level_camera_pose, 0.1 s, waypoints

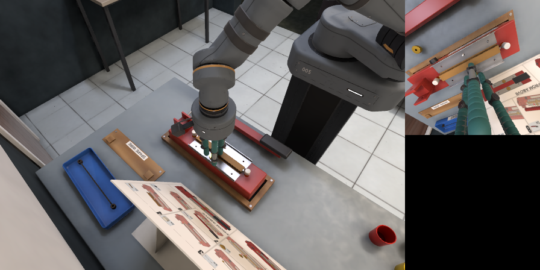R 15 579 358, 1 100 0, 88 -1 -47, 31. Base. Camera 665, -2 80 59, 100 3 0
R504645339501600500588499453031 B500500500

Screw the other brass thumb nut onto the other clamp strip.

R504641341501600500591499460031 B500501500
